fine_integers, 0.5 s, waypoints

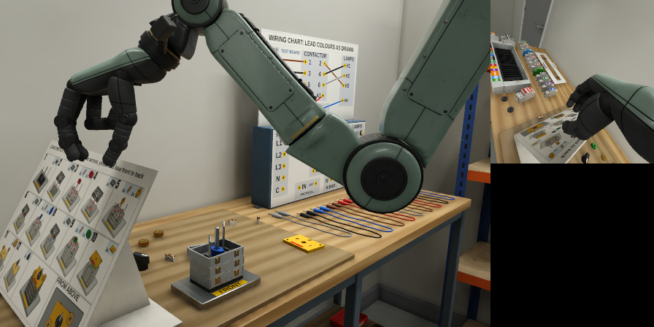R 357 502 301, -4 17 -99, 53 84 12, 31, tips 19 31 148, 31 82 150, 8 81 150, -13 48 79. Base. Camera -262 517 399, 91 -37 -19, -38 -93 2
35716,50232,30134,-8401,-29347,-2308,3110,1920,3140,14843,3072,8171,14960,786,8149,14989,-1326,4843,7930,0,0,0

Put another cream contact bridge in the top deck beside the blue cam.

35145,57546,20015,-11428,-28430,-1967,3083,1933,3129,14846,3072,8084,14961,781,8081,14985,-1327,4843,7887,-23,0,-2
